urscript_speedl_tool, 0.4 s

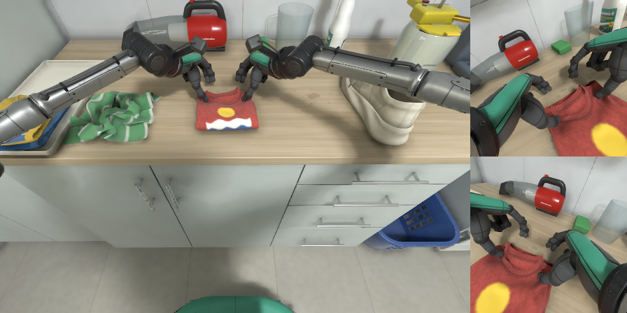R 22 385 538, -46 89 6, -13 -13 98, 61, tips 15 9 124, 24 85 125, 7 85 125, -10 41 66, -21 39 60. L -78 385 537, 35 93 8, -11 13 -99, 61, tips 15 -9 124, 24 -85 126, 6 -85 126, -10 -40 66, -21 -39 59. Base. Head 0 46. Camera 1295, 0 80 61, 100 0 0

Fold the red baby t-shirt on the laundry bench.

speedl(in_tool([0.009, 0.000, -0.017, 0.04, 0.01, 0.00]), a=5) # right
rq_move(120) # right
set_thumb([0.004, 0.011, 0.000]) # right
set_index([0.000, -0.007, 0.000]) # right
set_middle([0.000, -0.007, -0.001]) # right
set_ring([0.000, 0.000, 0.000]) # right
set_little([0.000, 0.000, 0.000]) # right
speedl(in_tool([0.003, 0.004, -0.014, -0.05, 0.14, 0.00]), a=5) # left
rq_move(116) # left
set_thumb([-0.001, -0.010, -0.001]) # left
set_index([0.000, 0.005, 0.000]) # left
set_middle([0.000, 0.007, -0.001]) # left
set_ring([0.000, 0.000, 0.000]) # left
set_little([0.000, 0.000, 0.000]) # left
set_base([0.000, 0.000, 0.000])
set_head([0.00, 0.00])
